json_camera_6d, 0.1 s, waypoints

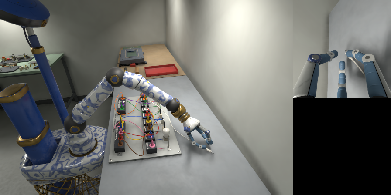R 297 224 853, 63 74 -24, -34 53 78, 26, tips 0 -21 146, 18 11 147, -18 11 147. Base. Camera 702, -7 -85 -52
{"arm": {"position": [0.297, 0.224, 0.853], "rotation": [-0.700, 0.410, -0.584, -0.336, 0.534, 0.776], "gripper": 0.026, "thumb": [0.000, -0.021, 0.146], "index": [0.018, 0.011, 0.147], "middle": [-0.018, 0.011, 0.147]}, "base": [0.000, 0.000, 0.000]}

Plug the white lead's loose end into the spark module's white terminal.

{"arm": {"position": [0.304, 0.250, 0.861], "rotation": [-0.699, 0.409, -0.587, -0.338, 0.534, 0.775], "gripper": 0.027, "thumb": [0.000, -0.021, 0.147], "index": [0.018, 0.010, 0.146], "middle": [-0.018, 0.010, 0.146]}, "base": [0.000, -0.001, 0.001]}
